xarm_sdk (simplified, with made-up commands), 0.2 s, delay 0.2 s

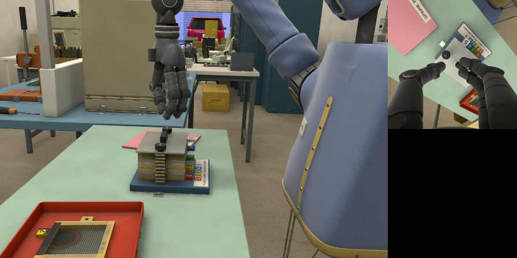R 519 -31 172, 0 0 -100, -57 82 0, 29, tips 0 -27 177, 15 25 178, -15 25 178. Base. Camera 455 829 379, -1 -96 -29, -100 0 3
arm.set_servo_cartesian([518.8, -30.9, 172.3, -179.8, -0.2, -145.1])
arm.set_gripper_position(164)
arm.move_thumb(0.0, -26.9, 176.8)
arm.move_index(15.2, 25.1, 178.3)
arm.move_middle(-15.2, 25.0, 178.1)
base.move(0.0, 0.0, 0.0)

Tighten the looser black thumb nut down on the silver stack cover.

arm.set_servo_cartesian([522.1, 16.9, 172.5, -179.6, 0.1, -98.5])
arm.set_gripper_position(167)
arm.move_thumb(0.0, -26.8, 176.9)
arm.move_index(15.2, 24.8, 178.4)
arm.move_middle(-15.2, 25.0, 178.4)
base.move(0.1, 0.1, 0.0)
